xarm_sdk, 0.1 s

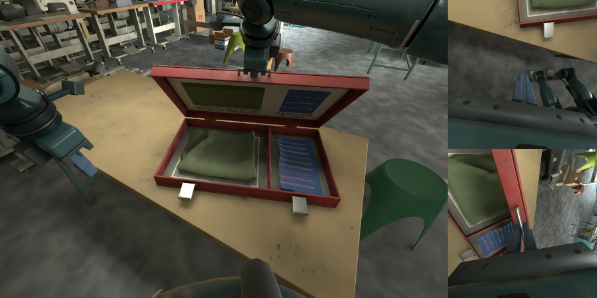R 632 5 356, 62 -1 -78, 78 -1 62, 8. L 345 316 251, 17 -6 -98, -35 -94 0, 0. Base. Head 8 42. Camera 112 10 551, 74 10 -67, 14 -99 0
right.set_servo_cartesian([632.0, 4.8, 356.4, 141.5, 0.0, 89.5])
right.set_gripper_position(60)
left.set_servo_cartesian([345.2, 315.9, 251.1, 180.0, -10.4, -20.6])
left.set_gripper_position(0)
base.move(0.0, 0.0, 0.0)
head.move(8.0, 41.9)

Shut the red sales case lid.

right.set_servo_cartesian([630.9, 4.7, 355.4, 141.5, 0.0, 89.5])
right.set_gripper_position(44)
left.set_servo_cartesian([345.3, 316.7, 250.7, 179.9, -10.4, -20.6])
